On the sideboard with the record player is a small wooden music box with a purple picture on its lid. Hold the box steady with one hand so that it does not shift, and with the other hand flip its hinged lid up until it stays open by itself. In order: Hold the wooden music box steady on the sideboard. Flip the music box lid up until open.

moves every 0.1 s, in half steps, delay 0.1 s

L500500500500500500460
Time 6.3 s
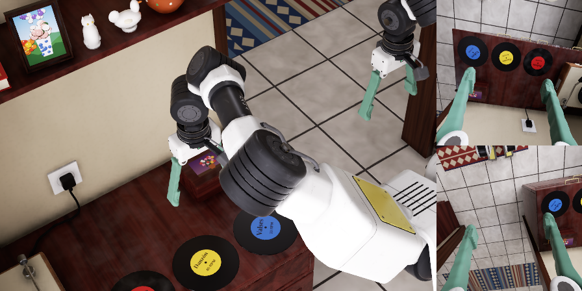C547 R578786539500600500416500445124e646706565 L471792489500600500416500445124e504704423

R495500504498502501500 L500500503503506500460
R489502509498506504500e508500507 L501500507506516501460
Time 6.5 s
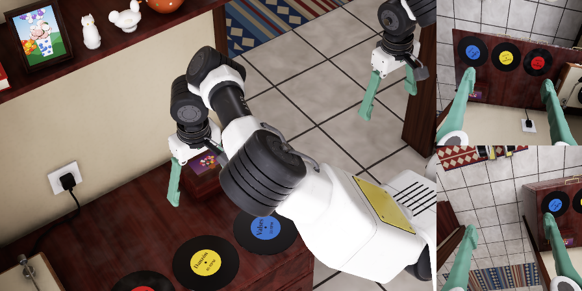C547 R578786539500600500416500446124e646706565 L471792489500600500416500445122e504704423

R481504515495512506500e513498510 L501502514510528500460
R475504520493518511500e519498515 L500502520513540500460
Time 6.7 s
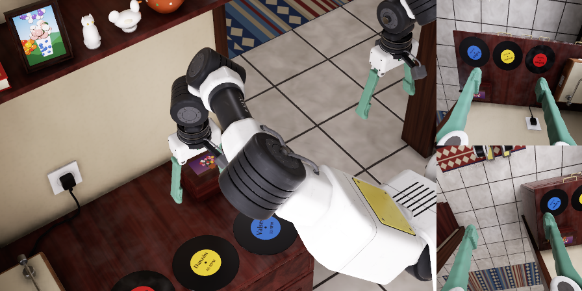C547 R576786541498600499415497448124e646706566 L471792490500600503412501452097e503704422

R464506525488522514500e523504523 L502502526518554501460
R457506533487526515500e521516534 L502502532524566504460
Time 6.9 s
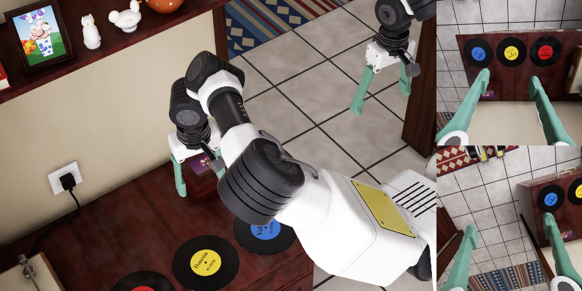C547 R573787543493600496411492455124e648705567 L471792492501600508406503467068e503705420

R454506535485528517500 L501504534525570509460
R451506535482530516500 L500504536527572512460
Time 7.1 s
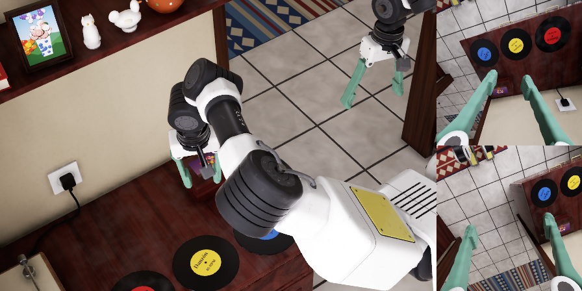C547 R569787546489599493409487462124e650707570 L472792495502599515401504486046e502707416

R451508535481530517500 L501504534527572515468
R453506537482530516500 L501500534527570519500
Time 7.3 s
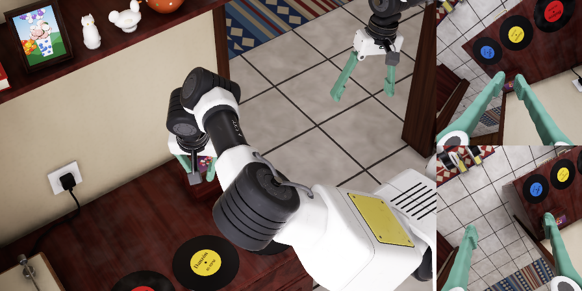C547 R563788550480597487405478476124e651711575 L472793499503597526402498520010e501710412

R453506537481528515500 L503502533527568522500
R453506534478528514500 L501502534528568524500
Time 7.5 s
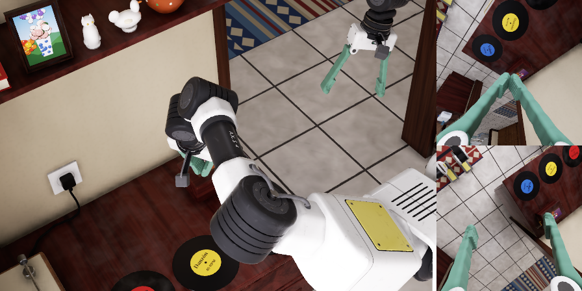C547 R558789554473595483405471488124e652715580 L472793503504594534411488543000e499713408

R451506535478528514500 L501502534528568526500
R451506538477526513500 L501502534529566531500
